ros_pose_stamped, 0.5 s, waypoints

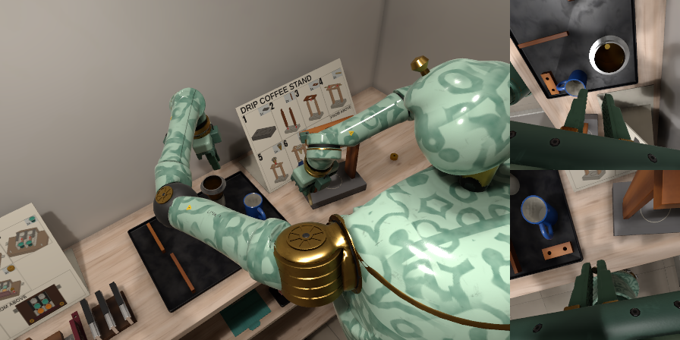R 408 111 1011, 26 8 -96, 28 -96 0, 8. L 557 335 1051, -3 -18 -98, 99 -13 -1, 22. Base. Camera -245 354 1824, 68 -11 -72, -25 -96 -9
right_pose: {position: {x: 0.4083, y: 0.1113, z: 1.0108}, orientation: {x: -0.981, y: -0.141, z: -0.134, w: 0.020}}
right_gripper: {position: 0.0079}
left_pose: {position: {x: 0.5570, y: 0.3349, z: 1.0510}, orientation: {x: 0.750, y: 0.656, z: -0.070, w: 0.056}}
left_gripper: {position: 0.0219}
base: {forward: 0.0000, left: 0.0000, turn_left: 0.000}

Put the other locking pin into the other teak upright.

right_pose: {position: {x: 0.4199, y: 0.0360, z: 1.0508}, orientation: {x: -0.990, y: 0.131, z: 0.056, w: 0.005}}
right_gripper: {position: 0.0003}
left_pose: {position: {x: 0.5566, y: 0.3359, z: 1.0516}, orientation: {x: 0.750, y: 0.656, z: -0.069, w: 0.056}}
base: {forward: -0.0001, left: 0.0005, turn_left: 0.000}
